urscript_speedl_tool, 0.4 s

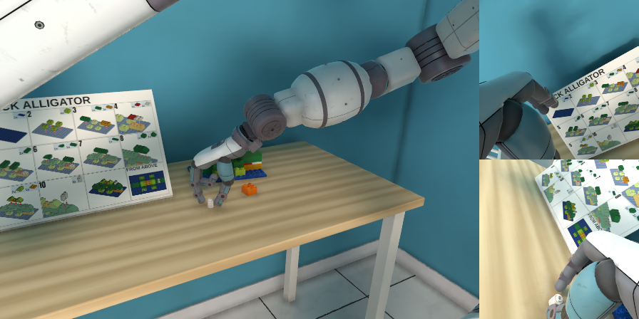R -70 431 827, -6 100 1, -97 -6 21, 10, tips 22 37 153, 24 80 155, 8 54 92. L -412 66 672, 0 100 0, 53 0 -85, 119, tips 21 14 152, 30 -130 154, 6 -130 154. Base. Camera 1199, 0 37 93, 100 -1 0

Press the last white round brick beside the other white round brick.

speedl(in_tool([0.000, 0.000, 0.000, 0.00, 0.00, 0.00]), a=5) # right
rq_move(248) # right
set_thumb([-0.002, 0.009, 0.000]) # right
set_index([0.000, -0.015, 0.000]) # right
set_middle([0.000, 0.000, 0.000]) # right
speedl(in_tool([0.000, 0.000, 0.000, 0.00, 0.00, 0.00]), a=5) # left
rq_move(0) # left
set_thumb([0.000, 0.000, 0.000]) # left
set_index([0.000, 0.000, 0.000]) # left
set_middle([0.000, 0.000, 0.000]) # left
set_base([0.000, 0.000, 0.000])
